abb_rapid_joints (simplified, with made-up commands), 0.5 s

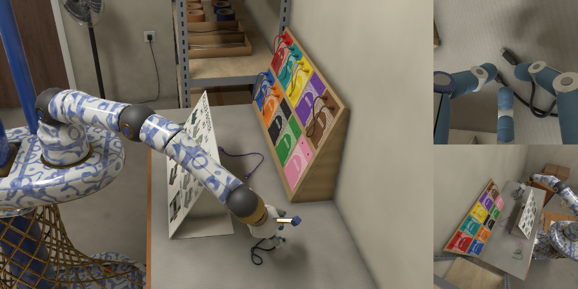R joints 41 74 0 43 40 62 83, 656 -335 67, 46 34 -82, -66 -49 -57, 22, tips 0 -19 147, 16 10 147, -16 9 146. Torso joints 586. Base. Camera 388 -1163 963, 10 81 -57, 99 -13 -1
MoveAbsJ [41.1,73.8,-0.2,42.7,39.5,61.7,83.4], v10, fine, tool0;
g_MoveTo 21.7;
Set_thumb [0.0,-19.0,146.6];
Set_index [16.3,9.7,146.8];
Set_middle [-16.1,9.3,146.2];
Set_torso [586.0];
Set_base [0.0,0.0,0.0];

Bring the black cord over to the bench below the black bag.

MoveAbsJ [45.3,80.5,8.4,44.5,47.9,54.1,73.6], v150, fine, tool0;
Set_thumb [0.0,-19.1,146.6];
Set_index [16.2,9.7,146.9];
Set_middle [-15.7,8.7,146.1];
Set_base [-0.1,-0.2,0.0];
